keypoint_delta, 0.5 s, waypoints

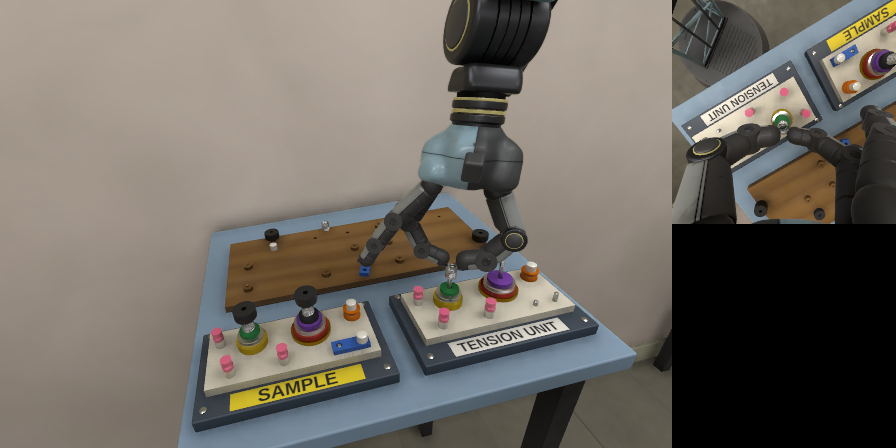R 128 294 386, -14 97 -22, -93 -6 36, 7, tips 0 -17 158, 30 106 171, 0 14 160, -30 105 171. Base. Camera 382, -4 50 87, 100 8 0

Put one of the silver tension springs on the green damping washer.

R488509471514507553527508548t500502499i500500499m500497499r500501499
